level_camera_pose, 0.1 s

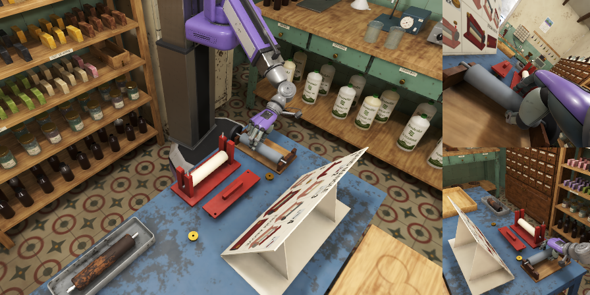R 148 809 795, -28 91 -32, -59 -42 -68, 42, tips 15 21 122, 23 83 123, 6 73 123, -9 32 79, -18 32 70. Base. Camera 852, 1 72 69, 100 -2 0
R537702449472591468441458432042t500500500i500500500m500500500r500500500l500500500 B500500500

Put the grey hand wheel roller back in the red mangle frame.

R537702449472591468440457432021t503528490i499486499m499481493r500499496l502499496
